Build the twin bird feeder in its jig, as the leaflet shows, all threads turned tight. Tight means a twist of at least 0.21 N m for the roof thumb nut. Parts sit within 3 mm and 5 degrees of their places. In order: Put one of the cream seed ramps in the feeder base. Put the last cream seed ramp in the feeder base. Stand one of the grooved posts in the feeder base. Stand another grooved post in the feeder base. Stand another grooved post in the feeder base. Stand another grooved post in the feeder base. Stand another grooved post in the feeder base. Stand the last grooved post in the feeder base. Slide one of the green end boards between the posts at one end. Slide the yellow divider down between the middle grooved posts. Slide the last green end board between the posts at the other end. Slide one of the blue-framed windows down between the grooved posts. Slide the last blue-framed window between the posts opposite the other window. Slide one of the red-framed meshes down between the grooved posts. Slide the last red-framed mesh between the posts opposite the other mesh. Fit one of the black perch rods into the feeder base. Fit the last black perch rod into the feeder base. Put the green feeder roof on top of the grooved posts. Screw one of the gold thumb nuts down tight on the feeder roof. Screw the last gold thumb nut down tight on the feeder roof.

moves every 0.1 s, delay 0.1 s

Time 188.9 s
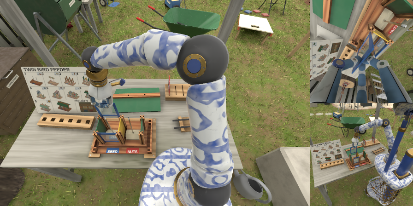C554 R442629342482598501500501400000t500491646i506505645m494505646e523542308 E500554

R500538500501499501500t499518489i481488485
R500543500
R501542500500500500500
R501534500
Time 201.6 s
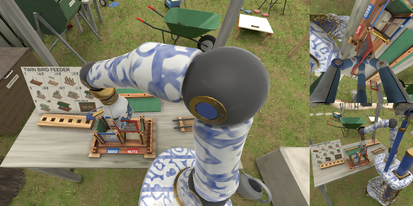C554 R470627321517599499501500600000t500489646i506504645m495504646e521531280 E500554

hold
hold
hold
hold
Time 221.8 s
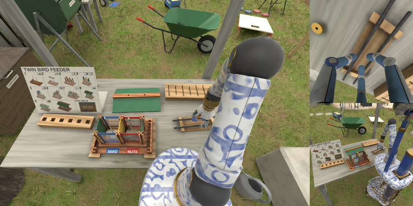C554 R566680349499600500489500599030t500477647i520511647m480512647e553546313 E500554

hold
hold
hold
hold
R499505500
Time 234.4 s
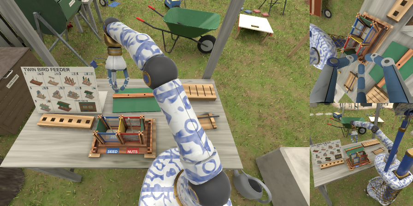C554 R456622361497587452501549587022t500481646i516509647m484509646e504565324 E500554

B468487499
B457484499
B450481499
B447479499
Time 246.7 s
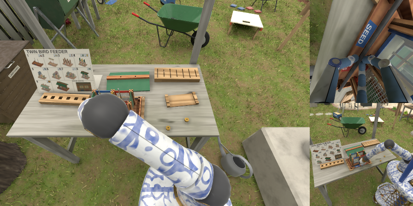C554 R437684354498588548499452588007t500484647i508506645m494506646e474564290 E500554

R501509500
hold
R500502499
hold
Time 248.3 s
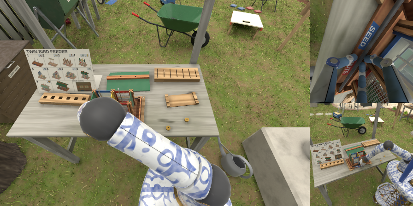C554 R437687354498588548499452588017t500480647i513509645m489508646e472566289 E500554

Ri501500501m496502500
Ri503500501m495501500
hold
hold
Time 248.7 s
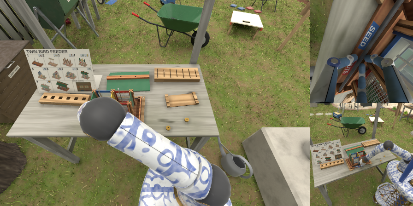C554 R437687354498588548499452588020t500481647i514509646m485510646e472566289 E500554

hold
R500494497
R501486493
R501476488e513480493
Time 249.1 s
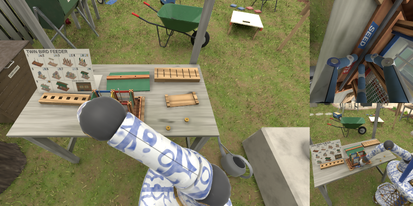C554 R438685353498588548499452588022t500481647i516509646m484510646e473565289 E500554

R501469484e517475492
R505468485e519474491
R509472487500501500500e519477490
R516484483e515482487
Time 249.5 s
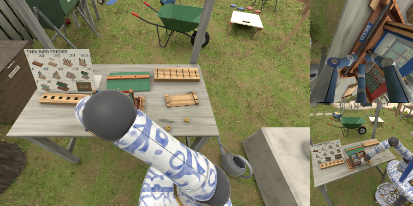C554 R439672347498587549499451587022t500481647i516509646m484510646e479555285 E500554

R523495477e509485481
R528501471e506488475
R530504470e505490473
R523504476
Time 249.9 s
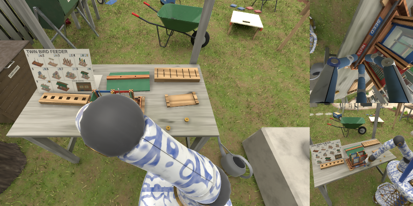C554 R450670336498587549500451587022t500481647i516509646m484510646e484548276 E500554

R514503485
R507502493
hold
hold
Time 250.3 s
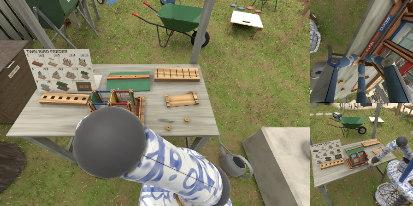C554 R455671331498587549500451587022t500481647i516509646m484510646e485546269 E500554

hold
B501502500
B502506500
B504512500
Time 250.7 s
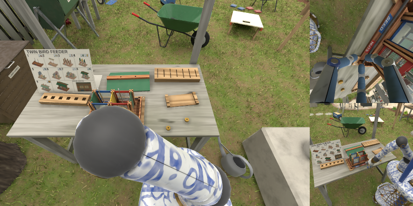C554 R455671331498587549500451587022t500481647i516509646m484510646e485546269 E500554

B506519500
B508525500
B509531500
B511536500
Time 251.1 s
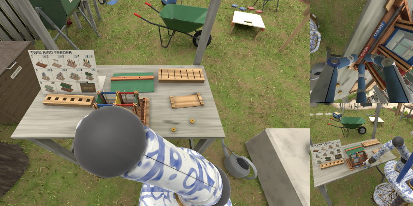C554 R455671331498587549500451587022t500481647i516509646m484510646e487546269 E500554

B512541500
B514545500
B515548500
B516551500
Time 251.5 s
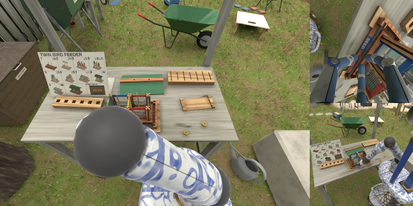C554 R455671331498587549500451587022t500481647i516509646m484510646e488546269 E500554

B516553499
B517554499
B517554500
B516554500
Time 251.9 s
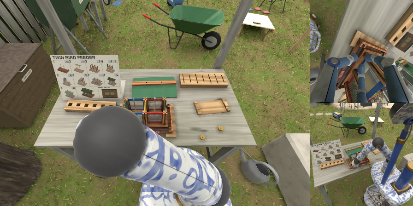C554 R455671331499587549500451587022t500481647i516509646m484510646e488546269 E500554

B516552500
B516550500
B515547500
B513544500
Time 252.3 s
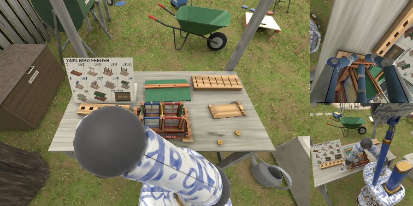C554 R455671331499587549500451587022t500481647i516509646m484510646e488546268 E500554

B512540500
R501499500 B511535500
B509529500
B507523500
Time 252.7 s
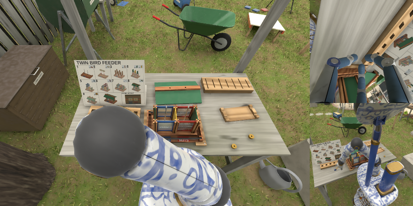C554 R455671331499587549500451587022t500481647i516509646m484510646e487546269 E500554

B505518500
B503511500
B502505500
hold
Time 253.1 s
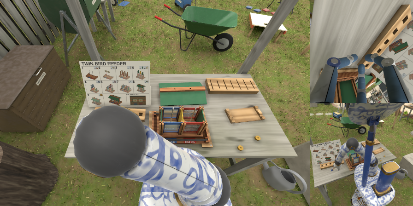C554 R456671331499587549500451587022t500481647i516509646m484510646e486546269 E500554

hold
hold
R501493500t500498500i503501501m498501501
R502484501t500492500i508504501m493504501
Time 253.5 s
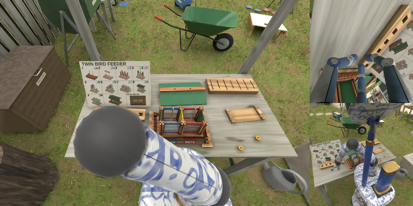C554 R455670331499587549500451587022t500481647i516509646m484510646e485546270 E500554

R505473505499500500500t500487500i512507500m488506500
R511464512498500500500t500483500i515509500m485508500
R524464524496500500500t500482500i516509500m484509500
R536471534495500499500t500486500i513507500m487507500
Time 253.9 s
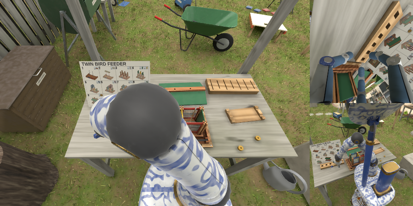C554 R459657334498588547499453588051t500466647i529517647m472516647e497539273 E500554

R542483541494500499500
R545493544493499499500
R547497545493499499500
R548498546493500499500
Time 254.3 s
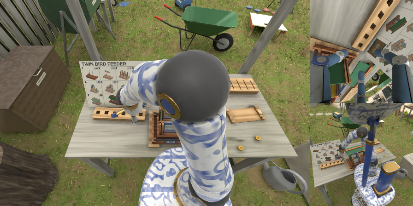C554 R478651352499593537498463593073t500455647i539522647m462522647e512534283 E500554

R547498546493500499500
R547498546493499500500
R548498545493499500500
R548498545493499499500
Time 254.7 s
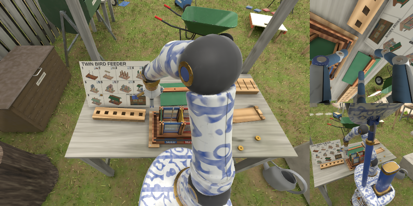C554 R498650372499596526498474596074t500455647i539522647m461522647e522536297 E500554

R548498545493499499500
R547498545494499499500
R547498545494500499500
R547499544493500499500
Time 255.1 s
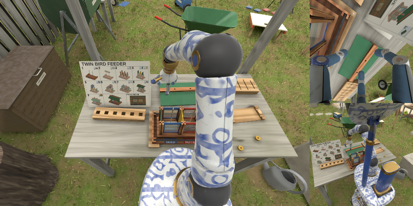C554 R519649392499599515496485599074t500455647i539522647m461522647e532544312 E500554

R546503544493499499500
R545509544494499500500
R540522539495500500500
R533535533496500499500
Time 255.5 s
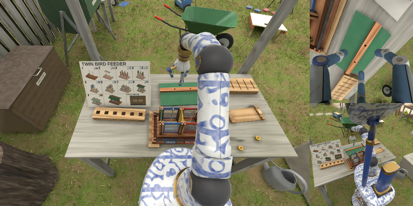C554 R539652411499600503495497600074t500455647i539522647m461522647e540560329 E500554

R521542523
R511542512500500499500
R504530505
R501519503
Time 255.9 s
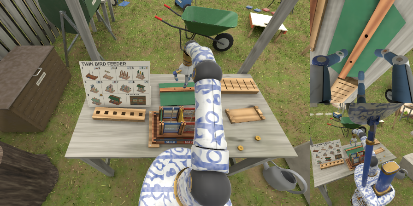C554 R548670419500600499495501600074t500455647i539522647m461522647e545582341 E500554

R499509501
hold
hold
R500499500
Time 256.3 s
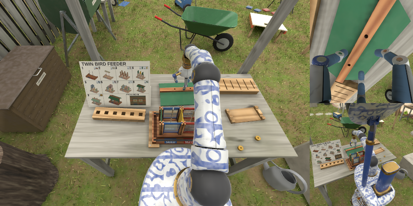C554 R548674419500600500495500600074t500455647i539522647m461522647e545585342 E500554

hold
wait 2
R500504500
R500510499
R500516499
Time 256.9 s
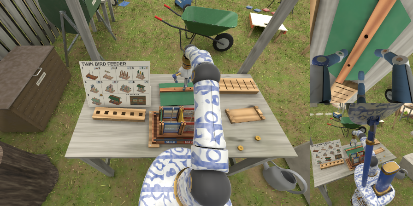C554 R548675419500600500495500600074t500455647i539522647m461522647e545585342 E500554

R501519500
R501517500
R500512500
R500506500
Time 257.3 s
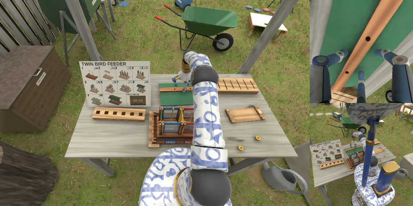C554 R548683419500600500495500600074t500455647i539522647m461522647e545589343 E500554

R500501500
hold
hold
Rt500505500i495498500m505498500
hold
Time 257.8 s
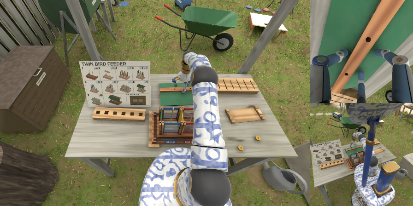C554 R548683419500600500495500600074t500455647i539522647m461522647e545590344 E500554

Rt500505500m505498500
Rt500506500i496497500m505497500
Rt500506500i496497500m505497500
Rt500506500i496497500m505497500
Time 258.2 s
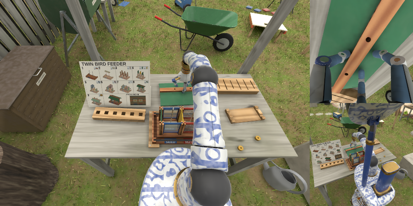C554 R548683419500600500495500600061t500462647i534519647m467519647e545590344 E500554

Rt500500499i495497500m505497500
Rt500500499i495498500m505497500
Ri495498500m505497500
Ri495497500m505497500
